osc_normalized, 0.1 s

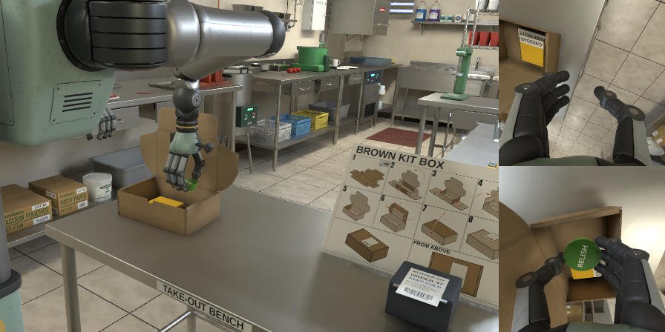R 497 -16 126, 0 0 -100, -100 9 0, 48, tips 0 -32 145, 23 28 147, 0 33 147, -23 25 146. L 478 313 215, 3 -21 -98, -16 96 -21, 38, tips 0 29 145, 23 -27 146, 0 -27 147, -23 -27 147. Base. Camera -449 -743 546, 83 47 -30, 50 -86 5

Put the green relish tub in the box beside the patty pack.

[-0.001, 0.007, -0.044, 0.000, 0.000, 0.000, 0.48, 0.000, 0.000, 0.000, 0.000, 0.000, 0.000, 0.000, 0.000, 0.000, 0.000, 0.000, 0.000, 0.000, 0.000, 0.000, 0.000, 0.000, 0.000, 0.40, 0.000, 0.000, 0.000, 0.000, 0.000, 0.000, 0.000, 0.000, 0.000, 0.000, 0.000, 0.000, 0.000, 0.000, 0.000]
